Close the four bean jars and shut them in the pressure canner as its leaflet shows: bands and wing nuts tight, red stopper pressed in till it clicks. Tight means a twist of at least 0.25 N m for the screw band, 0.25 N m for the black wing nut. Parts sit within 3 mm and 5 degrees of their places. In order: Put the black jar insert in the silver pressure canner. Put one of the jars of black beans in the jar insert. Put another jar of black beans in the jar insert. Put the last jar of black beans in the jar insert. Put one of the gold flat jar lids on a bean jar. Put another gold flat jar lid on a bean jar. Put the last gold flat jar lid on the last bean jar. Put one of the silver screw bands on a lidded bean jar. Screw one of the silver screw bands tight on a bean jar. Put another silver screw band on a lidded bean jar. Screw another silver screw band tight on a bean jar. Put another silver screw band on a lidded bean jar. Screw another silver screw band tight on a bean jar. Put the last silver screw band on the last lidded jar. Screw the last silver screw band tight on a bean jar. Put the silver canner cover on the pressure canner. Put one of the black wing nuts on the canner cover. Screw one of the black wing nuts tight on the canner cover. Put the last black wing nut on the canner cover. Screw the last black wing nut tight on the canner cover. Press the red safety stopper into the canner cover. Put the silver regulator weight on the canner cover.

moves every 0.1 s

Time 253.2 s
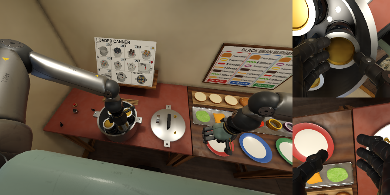C553 R585643295499600501402499521046t500470645i523532647m500532647r477533647e639538259 L465656321501600501554501416038t500529645i523474647m500473646r477474647e402544324

Lt500501501r500499500
Lt500499499i500500499
Lt500498499r500499499
L499496498501500500500i500499499m500499500r500499499
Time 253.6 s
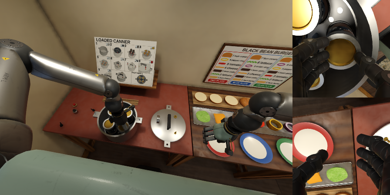C554 R585642294500600501402499521046t500470645i523532647m500532647r477533647e640538257 L465656320501600501557500418039t500530646i523473647m500473646r477473647e403544323

L498478500501499500500t500503499i500496500m500496500r500495499
L496464508500493500500t500507499i500492500m500492500r500492499
R499500499 L490462521500479501500t500510499i500490500m500490500r500489500
L486466533500466501500r500492500
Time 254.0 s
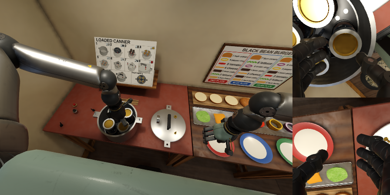C554 R585642294500600501402499521046t500470645i523532647m500532647r477533647e640538257 L463643325500600501569501428050t500534645i523467647m500467646r477467646e399536320

L485472539500461500500e489485491
L485479537500464500500e494488494
L488484530500470501500
L491488520500479501500
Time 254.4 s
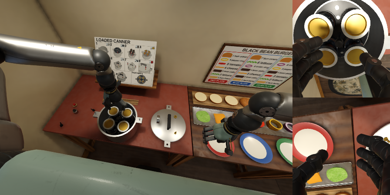C554 R585642294500600501402500521046t500470645i523532647m500532647r477533647e640538257 L457633340499600501596501474059t500539645i523463646m500463646r477462646e395531317

L496494509500490500500
hold
hold
hold
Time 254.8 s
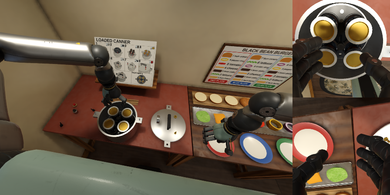C554 R585642294500600501402499521046t500470645i523532647m500532647r477533647e640538257 L456632343499600500598501482059t500539645i523463646m500463646r477462646e394531316

hold
hold
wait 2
L509503498500489501500t500497500i500503500m500503500r500503500
L520506497500477501500t500494500i500506500m500506500r500506500
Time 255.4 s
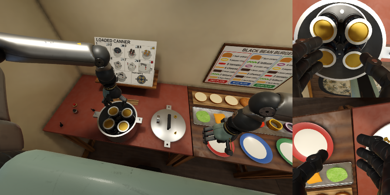C554 R585642294500600501402500521046t500470645i523532647m500532647r477533647e640538257 L458632343499600500599501489059t500539645i523463646m500463646r477462646e396531318

L529508497500470501500t500490500i500510500m500509500r500510500
L533508497500465501500t500488500i500511500m500511500r500511500
L534508496500462501500t500494499i500503500m500503500r500503500e533504516
L534509495500462501500t500499500i500501500r500501500e536499515
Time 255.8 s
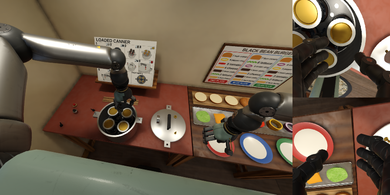C554 R585642294500600501402500521046t500470645i523532647m500532647r477533647e640538257 L471636341497600499592503539039t500529645i523473647m500473646r477472647e409534324

L533508496500462501500t500499500i500502500m500501500r500502500e534503513
L533509496500462501500t500497500i500502500r500502500
L533509496500462500500t500488497i500506499m500507499r500506499
L533508497500463500500t500498500i500502500m500502500r500502500e532509507
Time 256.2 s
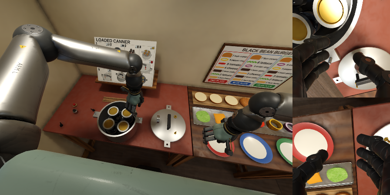C554 R585643294500600501402499521046t500470645i523532647m500532647r477533647e640538257 L487640340497600497556504583035t500527644i523474646m500474646r477474646e423538330

L532509497500463500500t500497500i500502500m500501500r500502500e532505506
L532508496500462500500t500503502i500500501m500500501e529508505
L533508496499462500500t500502501
L532509497499463500500
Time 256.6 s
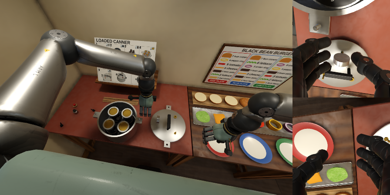C554 R585643294500600501402499521046t500470645i523532647m500532647r477533647e640538257 L502645339499600494501506600033t500525645i523476647m500475647r477475646e436542332

L532509497500463500500
Re499500501 L533509496500462499500e526513500
L532509496500462499500e526509499
L532508496500462499500e525512498
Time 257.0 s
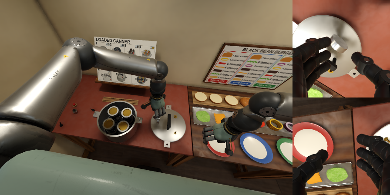C554 R585642294499600501402499521046t500470645i523532647m500532647r477533647e639537257 L517648338503600494447507584033t500526645i523476647m500475647r477476646e447548332

L533507496500463499500e523516496
L532509496500462499500e526519496
L532511496500462499500
L531513496500464498500
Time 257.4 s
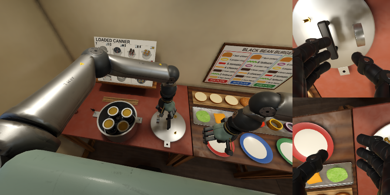C554 R585642294500600501402499521046t500470645i523532647m500532647r477533647e639537257 L531653337507600496409508542033t500526645i523476647m500476647r477476646e458555330

L523518497500473498500
L513522498500483499500
L505514499501492499500
L501504499
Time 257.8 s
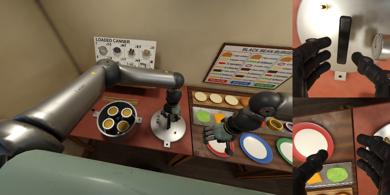C554 R585642294500600501402499521046t500470645i523532647m500532647r477533647e639537257 L539660336509600498401509514033t500526645i523476647m500475647r477476646e464563328

L498500499500500500500
hold
L499499499
L499501499
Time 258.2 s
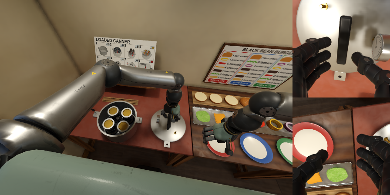C554 R585642294500600501402499521046t500470645i523532647m500532647r477533647e639537257 L539660336509600498401509514033t500526645i523476647m500475647r477476646e464563327

L499511497
L498522496500501500500
L498526497
L499524498
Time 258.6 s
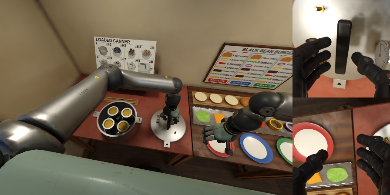C554 R585642294500600501402499521046t500470645i523532647m500532647r477533647e639537257 L539667335509600498401509515033t500526645i523476647m500475647r477476646e466568326

L499514499
hold
L499499499
L499499499
hold
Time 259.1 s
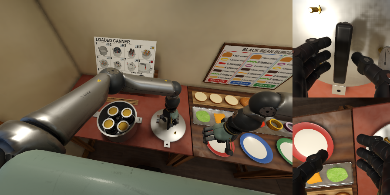C554 R585642294500600501402499521046t500470645i523532647m500532647r477533647e639537257 L539673335509600498402509515033t500526645i523476647m500476647r477476646e466570325

hold
hold
L498498499
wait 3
L499500499t500496500i500505500m500504500r500503500
L499501500t500493500i500508500m500508500r500507500
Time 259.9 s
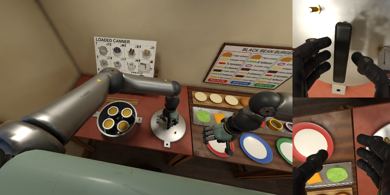C554 R585642294500600501402499521046t500470645i523532647m500532647r477533647e639537257 L539672335509600498402509515032t500526645i523476647m500476647r477476646e466570325

L499501499t500490500i500511500m500511500r500510500
Lt500489500i500506499m500508500r500511500
Lt500495500m500506500r500505500
Lt500495498i500504498m500503498r500501499
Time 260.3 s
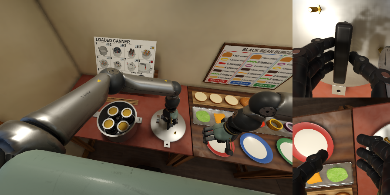C554 R585642294500600501402499521046t500470645i523532647m500532647r477533647e639537257 L539673335509600498402509515018t500519646i523483647m500483648r477483647e466570325

Lt500486494i500509497m500508497r500506497
Lt500478489i500513495m500512494r500510495
Lt500477489i500514495m500514495r500512496
Lt500477489i500514495r500512496
L499496499t500477489
L499483499i500514495e500487503
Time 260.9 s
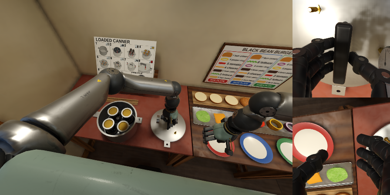C554 R585642294500600501402499521046t500470645i523532647m500532647r477533647e639537257 L539673335509600498401509515016t500518645i523484647m500484647r477484646e466570325

L498467499501501500500m500514495e496479506
L496453500501502499500e491474509
L492444499500504500500
L488442499500506500500
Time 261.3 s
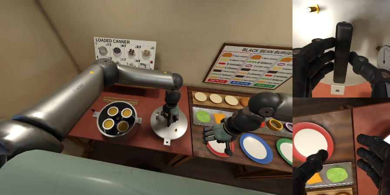C554 R585643293499600500402499521046t500470645i523532647m500532647r477533647e639537257 L537660335509600499402509517016t500518645i523484647m500484647r477484647e461560328

L485445499500508500500e486456508
Re500500500 L478451499500511500500e484448506
Re500500500 L473454499500514500500e478454504
L466459499499517500500e473466501
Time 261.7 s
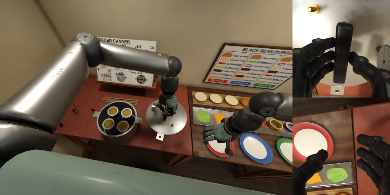C554 R585642293499600501402499521046t500470645i523532647m500532647r477533647e639537257 L528636335509600498406509534016t500518645i523484647m500484647r477484647e452541331

L461464499499520500500e468466499
L456471499500522500500e467466496
L454477498500524500500e466472494
L453483498499525501500e465479493
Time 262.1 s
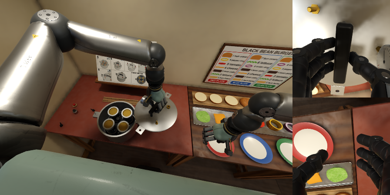C554 R585643293500600500402499521046t500470645i523532647m500532647r477533647e639537257 L511625335508600495422509562016t500518645i523484647m500484647r477484647e436528330

L453488498499525501500e465485492
L453491499500525500500e464490491
L452493499500525500500e464492490
L452495498500525500500e467492488
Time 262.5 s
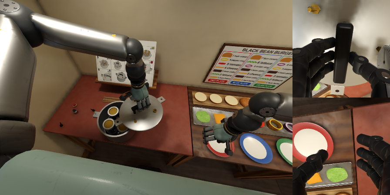C554 R585643293499600501402499521046t500470645i523532647m500532647r477533647e640537257 L490623334505600492452509587016t500518645i523484647m500484647r477484647e419524326

L453494498500524500500e467492486
L453494498500524500500e470494485
L454494498500525500500e470494484
L454497497500525500500e471496483
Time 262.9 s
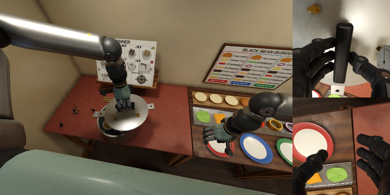C554 R585643293500600501402499521046t500470645i523532647m500532647r477533647e640537257 L472622334502600491482509598016t500518645i523484647m500484647r477484647e404521319

L457501498500523501500e474500485
L468508498500517501500e483510492
L481512499500511500500e490512497
L492508499e498506500
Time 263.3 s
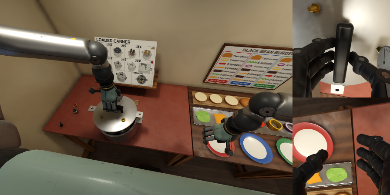C554 R585642294500600501402500521046t500470645i523532647m500532647r477533647e640537257 L456627334499600490514510599016t500518645i523484647m500484647r477484647e395524314

L498500499501501500500e501500500
Li500513495m500514494r500513494
hold
hold
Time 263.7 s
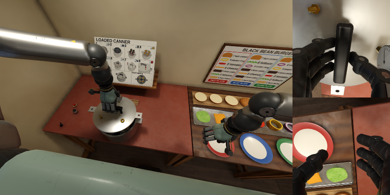C554 R585643294500600501402499521046t500470645i523532647m500532647r477533647e640537257 L455628334499600491515509598016t500518645i523484647m500484647r477484646e394525314

hold
hold
L501496498
hold
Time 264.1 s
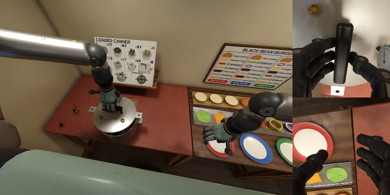C554 R585643294500600501402500521046t500470645i523532647m500532647r477533647e640537257 L455628334499600491514509599016t500518645i523484647m500484647r477484646e394525314

L501495498
hold
hold
Re500503500 L500503498504500501500
